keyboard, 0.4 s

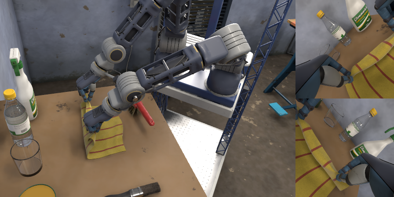R -169 663 768, 0 100 0, -92 0 -39, 0, tips 13 32 105, 14 43 106, 5 38 53, -9 36 47. L -117 657 609, -4 99 10, 96 1 29, 0, tips 12 -32 105, 14 -42 105, 5 -38 53, -9 -36 47. Camera 1615, 6 64 77, 100 -9 0

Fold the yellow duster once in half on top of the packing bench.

R> d36 f37 w10 L> d41 f42 w11 index 0 0 -1
